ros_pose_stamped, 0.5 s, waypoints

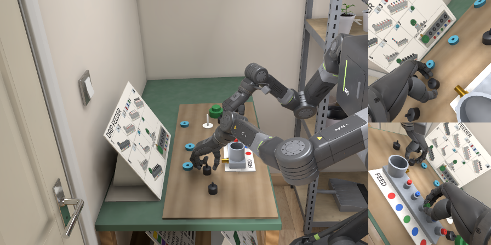R 430 -215 89, 0 0 -100, 93 38 0, 6, tips 16 35 124, 24 55 125, 6 56 126, -10 42 56, -22 42 51. L 548 -18 40, -1 0 -100, -95 31 1, 39, tips 15 -19 124, 24 -73 125, 6 -73 125, -10 -40 66, -22 -40 59. Base. Camera 565 1095 843, 4 -87 -49, -100 -1 -7
right_pose: {position: {x: 0.4296, y: -0.2155, z: 0.0887}, orientation: {x: -0.557, y: -0.831, z: -0.001, w: 0.000}}
right_gripper: {position: 0.0055}
right_thumb: {thumb_x: 0.0156, thumb_y: 0.0350, thumb_z: 0.1241}
right_index: {index_x: 0.0243, index_y: 0.0546, index_z: 0.1250}
right_middle: {middle_x: 0.0064, middle_y: 0.0564, middle_z: 0.1255}
right_ring: {ring_x: -0.0101, ring_y: 0.0422, ring_z: 0.0562}
right_little: {little_x: -0.0218, little_y: 0.0417, little_z: 0.0506}
left_pose: {position: {x: 0.5481, y: -0.0176, z: 0.0403}, orientation: {x: 0.589, y: -0.808, z: -0.002, w: 0.003}}
left_gripper: {position: 0.0388}
left_thumb: {thumb_x: 0.0153, thumb_y: -0.0194, thumb_z: 0.1243}
left_index: {index_x: 0.0239, index_y: -0.0732, index_z: 0.1249}
left_middle: {middle_x: 0.0064, middle_y: -0.0731, middle_z: 0.1253}
left_ring: {ring_x: -0.0097, ring_y: -0.0401, ring_z: 0.0657}
left_little: {little_x: -0.0218, little_y: -0.0395, little_z: 0.0591}
base: {forward: 0.0000, left: 0.0000, turn_left: 0.000}

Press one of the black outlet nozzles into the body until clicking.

right_pose: {position: {x: 0.4296, y: -0.2155, z: 0.0860}, orientation: {x: -0.557, y: -0.830, z: -0.001, w: 0.000}}
right_gripper: {position: 0.0000}
right_thumb: {thumb_x: 0.0167, thumb_y: 0.0482, thumb_z: 0.1195}
right_index: {index_x: 0.0221, index_y: 0.0479, index_z: 0.1228}
right_middle: {middle_x: 0.0059, middle_y: 0.0490, middle_z: 0.1223}
right_ring: {ring_x: -0.0101, ring_y: 0.0428, ring_z: 0.0556}
right_little: {little_x: -0.0213, little_y: 0.0413, little_z: 0.0513}
left_pose: {position: {x: 0.5485, y: -0.0171, z: 0.0311}, orientation: {x: 0.590, y: -0.808, z: -0.001, w: 0.003}}
left_gripper: {position: 0.0239}
left_thumb: {thumb_x: 0.0154, thumb_y: -0.0268, thumb_z: 0.1244}
left_index: {index_x: 0.0239, index_y: -0.0669, index_z: 0.1249}
left_middle: {middle_x: 0.0064, middle_y: -0.0635, middle_z: 0.1253}
left_ring: {ring_x: -0.0097, ring_y: -0.0406, ring_z: 0.0653}
left_little: {little_x: -0.0213, little_y: -0.0395, little_z: 0.0585}
base: {forward: 0.0000, left: 0.0002, turn_left: 0.000}
